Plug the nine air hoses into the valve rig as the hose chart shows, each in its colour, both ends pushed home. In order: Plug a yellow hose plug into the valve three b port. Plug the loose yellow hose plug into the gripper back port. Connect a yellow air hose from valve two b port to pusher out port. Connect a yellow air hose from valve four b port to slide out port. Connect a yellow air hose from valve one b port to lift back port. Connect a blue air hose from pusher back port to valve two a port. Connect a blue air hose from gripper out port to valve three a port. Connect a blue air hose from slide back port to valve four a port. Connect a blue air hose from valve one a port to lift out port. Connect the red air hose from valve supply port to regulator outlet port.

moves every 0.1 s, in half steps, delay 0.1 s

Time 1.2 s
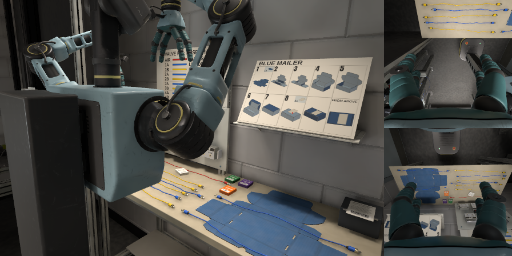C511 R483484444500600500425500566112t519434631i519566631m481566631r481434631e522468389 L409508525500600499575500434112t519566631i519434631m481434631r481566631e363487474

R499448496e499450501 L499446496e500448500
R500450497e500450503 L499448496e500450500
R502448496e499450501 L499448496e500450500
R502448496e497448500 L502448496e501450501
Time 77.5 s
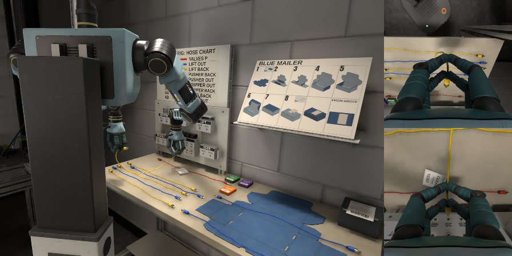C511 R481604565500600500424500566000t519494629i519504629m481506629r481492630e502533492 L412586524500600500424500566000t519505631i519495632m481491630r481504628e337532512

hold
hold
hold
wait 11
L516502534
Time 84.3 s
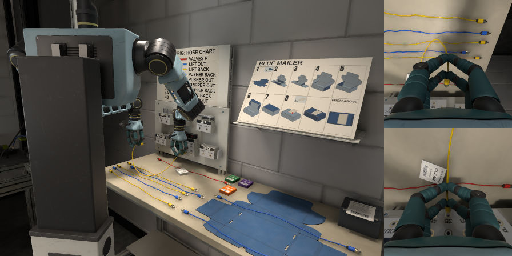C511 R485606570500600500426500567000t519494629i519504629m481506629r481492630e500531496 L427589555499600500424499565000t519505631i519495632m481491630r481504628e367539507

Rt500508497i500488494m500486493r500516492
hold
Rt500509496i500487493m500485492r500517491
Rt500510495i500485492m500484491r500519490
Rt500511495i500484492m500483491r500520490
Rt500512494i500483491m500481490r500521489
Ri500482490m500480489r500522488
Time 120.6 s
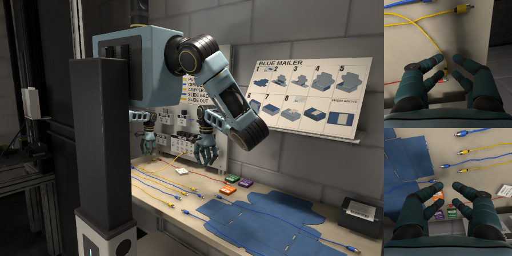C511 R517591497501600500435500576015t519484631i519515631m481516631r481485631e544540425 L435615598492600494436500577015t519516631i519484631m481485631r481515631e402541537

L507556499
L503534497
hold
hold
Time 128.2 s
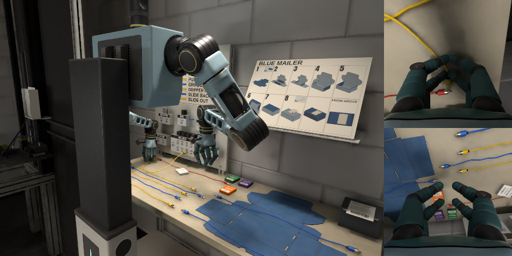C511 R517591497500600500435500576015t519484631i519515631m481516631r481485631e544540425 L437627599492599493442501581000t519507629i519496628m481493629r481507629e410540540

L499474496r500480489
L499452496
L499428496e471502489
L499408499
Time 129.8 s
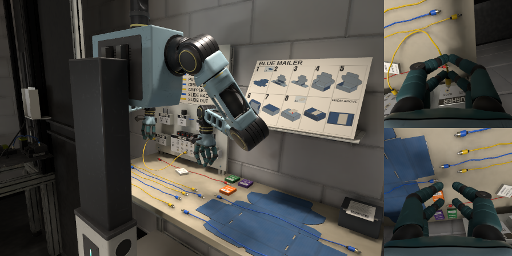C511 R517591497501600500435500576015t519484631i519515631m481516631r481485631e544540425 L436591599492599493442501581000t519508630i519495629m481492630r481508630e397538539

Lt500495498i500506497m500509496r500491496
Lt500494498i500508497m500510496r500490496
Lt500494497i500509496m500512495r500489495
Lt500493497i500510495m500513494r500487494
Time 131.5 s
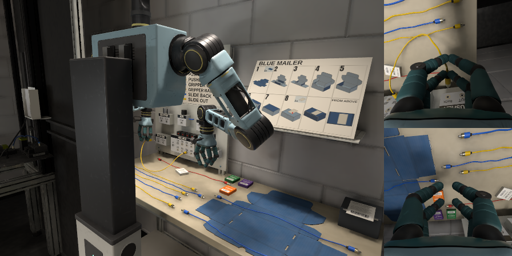C511 R518591494501600500431501572015t519484631i519515631m481516631r481485631e549540423 L431592591493599492437501578000t519507630i519495630m481492631r481507630e396538531

B490464535
Lr500493497 B494479521
R491500514
hold
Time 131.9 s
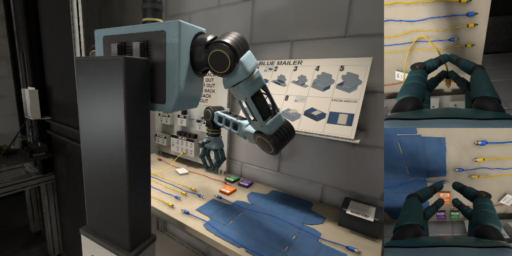C511 R524591486500600501425499566015t519484631i519515631m481516631r481485631e560540421 L429590575493599493431500572000t519507630i519495630m481492631r481507630e397538513

hold
hold
hold
hold
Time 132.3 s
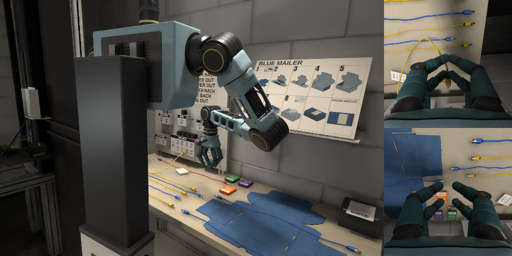C511 R521591489501600500425501566015t519484631i519515631m481516631r481485631e559540422 L427591578493599492431501572000t519507630i519495630m481492631r481507630e397538513

hold
hold
hold
hold
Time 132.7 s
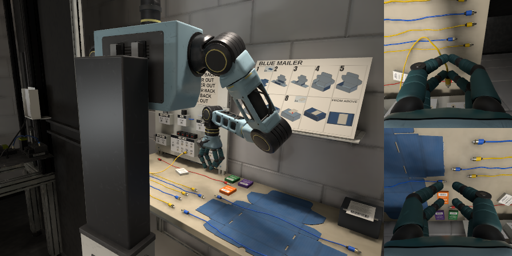C511 R522591488500600500425500566015t519484631i519515631m481516631r481485631e560540422 L427591577493599492431501572000t519507630i519495630m481492631r481507630e397538513

hold
hold
hold
L515484469518494499500
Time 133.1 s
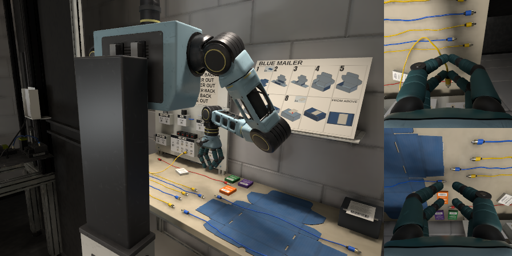C511 R522591488501600500425500566015t519484631i519515631m481516631r481485631e560540422 L427591577493599492431501572000t519507630i519495630m481492631r481507630e397538513

L530466447534488498500
L548432457538486502500
L558406494530488508500t500496498i500506497m500508496
L564392536518494513500t500495498i500507497m500510496r500491496
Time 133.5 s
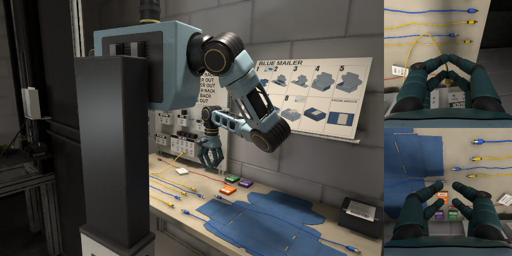C511 R522591488501600500425500566015t519484631i519515631m481516631r481485631e560540422 L432583572492599510426488567000t519507630i519495630m481492631r481507630e393540505

L565394563509498516500t500494497i500508496m500511495r500490495
L563414572505500514500t500493497i500510495m500512494r500488494e581468586
L562440571504500510500i500511495m500513494r500487494
L554466559t500494498i500509496m500512495r500489495
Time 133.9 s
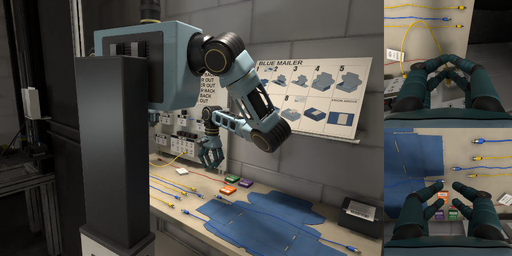C511 R523591489500600500425500566015t519484631i519515631m481516631r481485631e560540422 L444567583483597515427477564000t519507630i519495629m481492631r481507630e403537518

L543482545t500497499i500504498m500507497r500493497
L525492526
L512498510i500505498
hold
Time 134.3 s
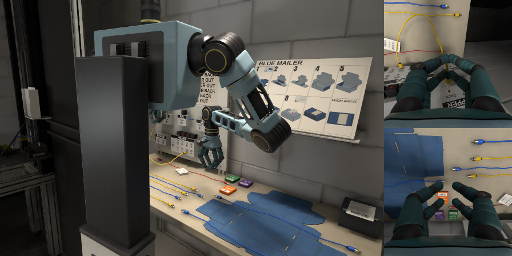C511 R522591488501600500425500566015t519484631i519515631m481516631r481485631e560540422 L451564591481597516427476564000t519507630i519495630m481492631r481507630e413532525

L500500497501500499500
hold
L500500500
L505500511501504499500
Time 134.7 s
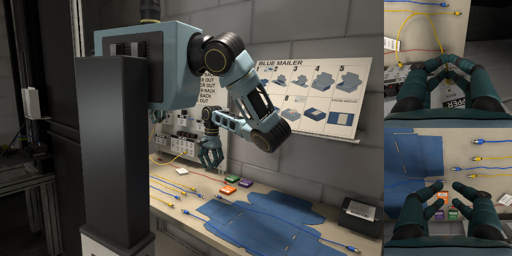C511 R522591488501600500425500566015t519484631i519515631m481516631r481485631e560540422 L451564591482597517427476564000t519507630i519495630m481492631r481507630e414532526

L509502524501508499500
L512502527
L512504522500504500500
L510504513
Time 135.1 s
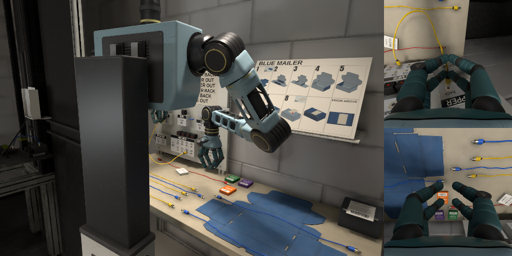C511 R522591488501600500425500566015t519484631i519515631m481516631r481485631e560540422 L453564595483597517429476566000t519507630i519495630m481492631r481507630e415530527

L508504509
L508504506
L507500504
L506498503
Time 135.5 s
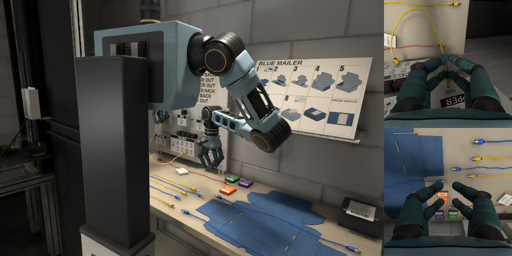C511 R522591488501600500425500566015t519484631i519515631m481516631r481485631e560540422 L454566597483597517429476567000t519507630i519495630m481492631r481507630e418529529

hold
hold
hold
L500500497500496500500i500504498m500507497r500494498
L499504496500492500500t500500499i500500499m500502499r500498499
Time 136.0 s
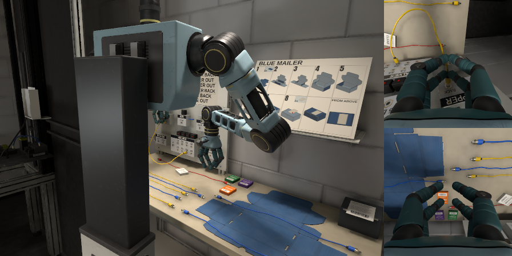C511 R522591488501600500425500566015t519484631i519515631m481516631r481485631e560540422 L454565598483597517429476567000t519507630i519495630m481492631r481507630e418529529

L500508497500492500500t500504501i500495501m500498500r500503500
L500510497t500505501i500494501m500496500r500505500
L501508499m500496500r500505501
L500508497
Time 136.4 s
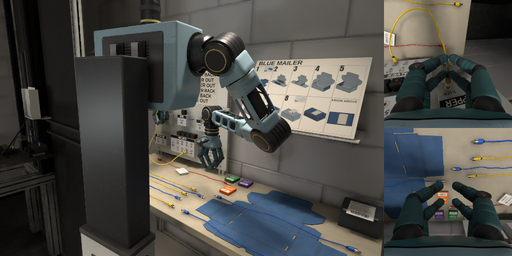C511 R522591489500600500425500566015t519484631i519515631m481516631r481485631e560540422 L455567598482597516427476564003t519510631i519491630m481490631r481509630e419529529

Lm500499500r500501500
hold
hold
hold
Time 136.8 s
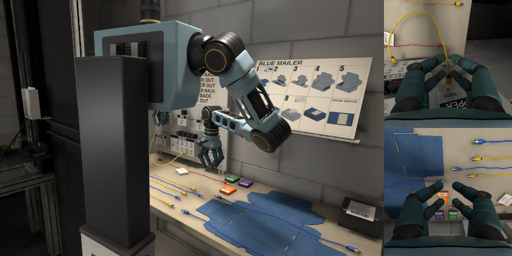C511 R522591488500600500425500566015t519484631i519515631m481516631r481485631e560540422 L455568598482597516427476564008t519512631i519488631m481488631r481512631e419529529

hold
hold
hold
Lt500495500i500504500m500504500r500496500
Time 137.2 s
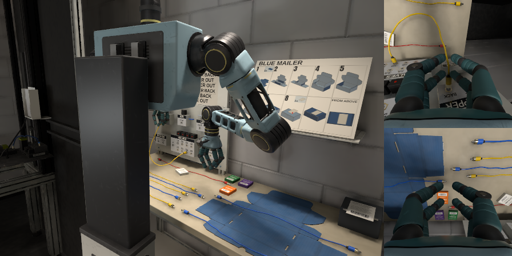C511 R522591488500600500425500566015t519484631i519515631m481516631r481485631e560540422 L455568598482597516427476564008t519512631i519488631m481488631r481512631e419529529

hold
Lt500495500i500504500m500504500r500496500
Lt500495500i500504500m500504500r500496500
Li500504500m500504500r500496500
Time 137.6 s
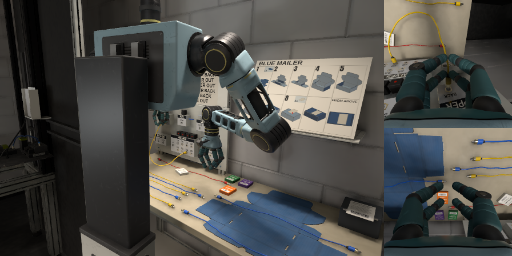C511 R522591488500600500425500566015t519484631i519515631m481516631r481485631e560540422 L455568598482597516427476564000t519508631i519492631m481491631r481509631e419529528

Lt500496498i500505498m500504498r500496498
Lt500490495i500515493m500514494r500487494
L500496497t500484491i500524486m500523487r500477487
L500494497t500481489i500528482m500527483r500473483
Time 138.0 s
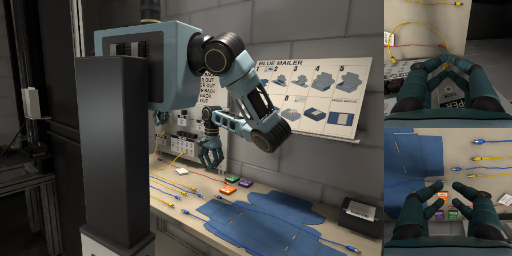C511 R522591488500600500425500566015t519484631i519515631m481516631r481485631e560540422 L455568598482597516427476564000t519505631i519493631m481494631r481506630e419529528

L500490497
L500488497
hold
L499494499
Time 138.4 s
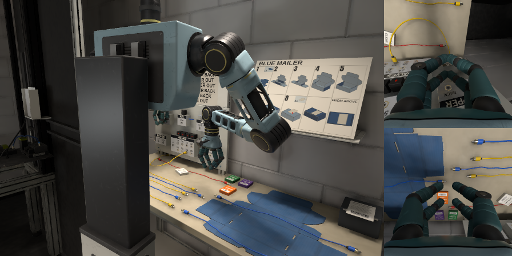C511 R522591488500600500425500566015t519484631i519515631m481516631r481485631e560540422 L455567598482597516427476564000t519504630i519494631m481495630r481505630e419529529

hold
hold
hold
hold
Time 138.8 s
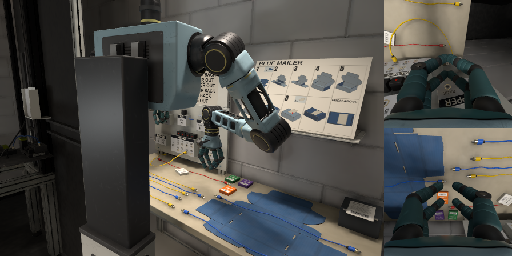C511 R522591488500600500425500566015t519484631i519515631m481516631r481485631e560540422 L455566598482597516427476564000t519504630i519494631m481495630r481505630e419529529

hold
hold
hold
hold
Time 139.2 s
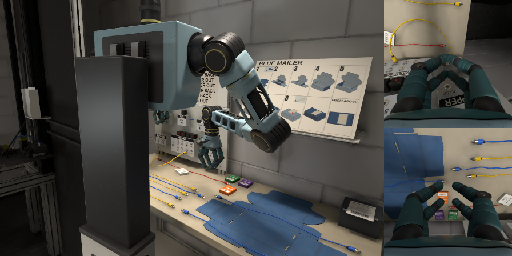C511 R522591488500600500425500566015t519484631i519515631m481516631r481485631e560540422 L455566598482597516427476564000t519504630i519494631m481495630r481505630e419529529

hold
hold
hold
hold
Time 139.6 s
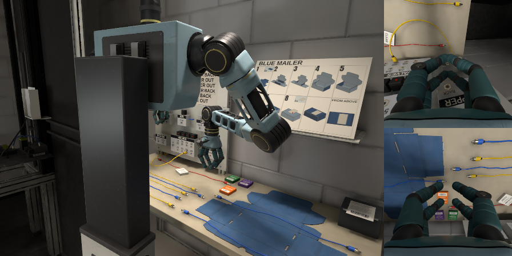C511 R522591488500600500425500566015t519484631i519515631m481516631r481485631e560540422 L455566598482597516427476564000t519504630i519494631m481495630r481505630e419529529

hold
hold
hold
hold
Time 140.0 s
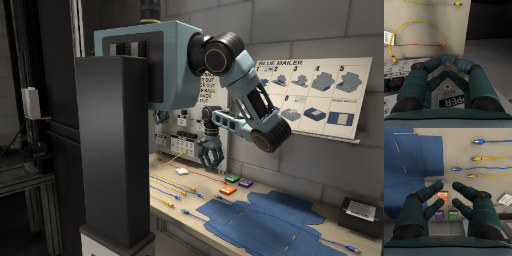C511 R522591488500600500425500566015t519484631i519515631m481516631r481485631e560540422 L455566598482597516427476564000t519504630i519494631m481495630r481505630e419529529

hold
hold
hold
hold
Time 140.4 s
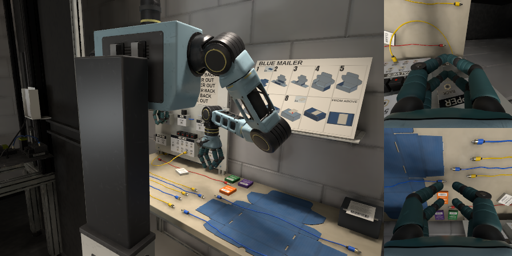C511 R522591488500600500425500566015t519484631i519515631m481516631r481485631e560540422 L455566598482597516427476564000t519504630i519494631m481495630r481505630e419529529

hold
hold
hold
hold
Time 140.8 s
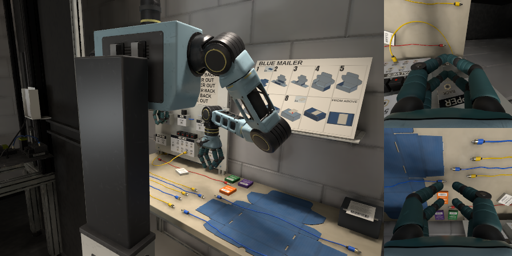C511 R522591488500600500425500566015t519484631i519515631m481516631r481485631e560540422 L455566598482597516427476564000t519504630i519494631m481495630r481505630e419529529

hold
hold
hold
L477508464499492499500i500527483
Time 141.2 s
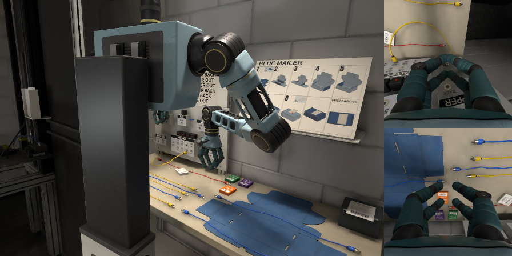C511 R522591488500600500425500566015t519484631i519515631m481516631r481485631e560540422 L455566598482597516427476564000t519504630i519494631m481495630r481505630e419529529

L458524432494482497500t500489493i500519488m500518489r500482489
L454566414487460493500t500501498i500504496m500502497r500498497
L467608416482438487500t500510501i500492500m500491501r500509501
L481638419479424481500t500510501i500490501m500490501r500510501e506556434
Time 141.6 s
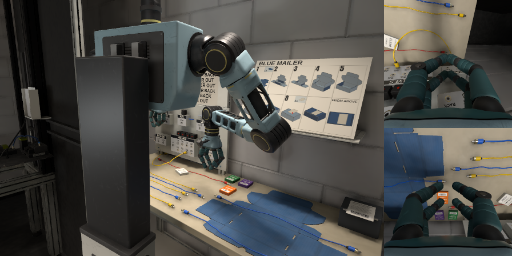C511 R522591488500600500425500566015t519484631i519515631m481516631r481485631e560540422 L449571589483598512420479556000t519505630i519494630m481494630r481506630e413534523

L486644425479422478500e510552430
L489632430484428480500
L487610440488440481500
L491568459495462489500
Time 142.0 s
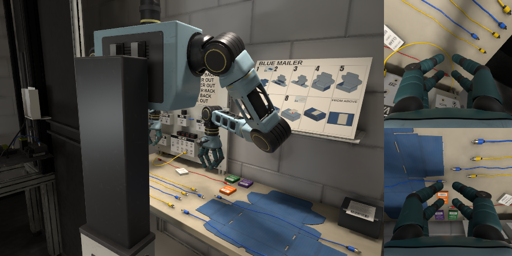C511 R522591489500600500425500566015t519484631i519515631m481516631r481485631e560540422 L447596576494600494401495516014t519515631i519485631m481485631r481515631e414543511

L495530480497482494500
hold
hold
hold
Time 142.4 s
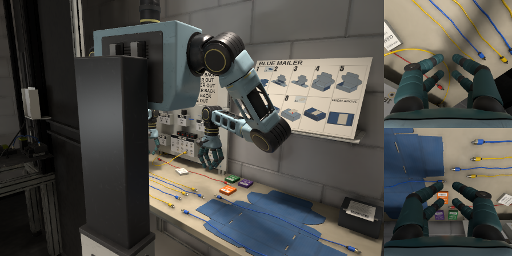C511 R522591488501600500425500566015t519484631i519515631m481516631r481485631e560540422 L446605571501599490400501499015t519515631i519484631m481484631r481515631e414546507

L500498497
hold
B501503498
B503513493
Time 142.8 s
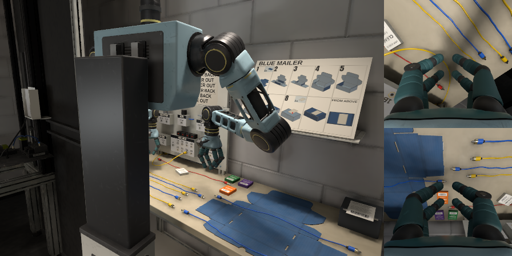C511 R522591488500600500425500566015t519484631i519515631m481516631r481485631e560540422 L446605571501599490400501499015t519515631i519484631m481484631r481515631e413546507

B505527485
B508539478
B511547474
B512552472
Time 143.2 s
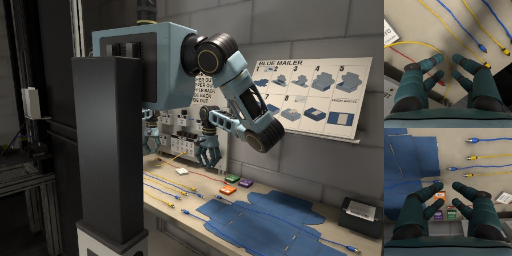C511 R518591492500600500427500569015t519484631i519515631m481516631r481485631e552540425 L445604577500600490400500503015t519515631i519484631m481484631r481515631e409546516

B511551472
B510546474
B508536479
B505524486
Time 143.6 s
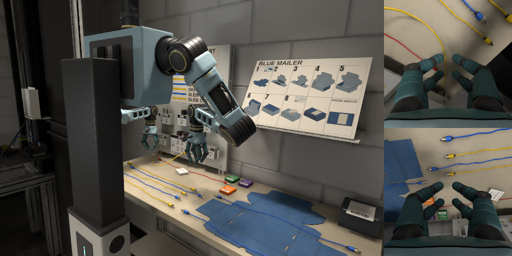C511 R506591505501600500433501575015t519484631i519515631m481516631r481485631e536540433 L441605596500599490401501511015t519515631i519484631m481484631r481515631e401546535

B502510494
hold
hold
L509534495500492500500 B500501500
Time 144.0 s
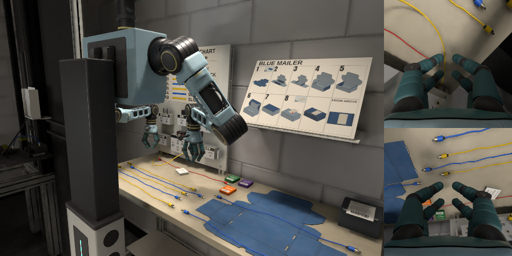C511 R504591508501600500435500576015t519484631i519515631m481516631r481485631e532540435 L441605600499599490401501514015t519515631i519484631m481484631r481515631e399546541

L510574499500486500500
L513598499500484500500
L511594497501486501500
L509576495
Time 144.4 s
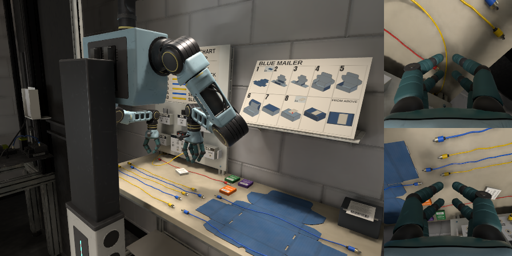C511 R504591508501600500435500576015t519484631i519515631m481516631r481485631e531540436 L442615600500599489400500507015t519515631i519484631m481484631r481515631e403546542

L504554493
L502530496
hold
hold
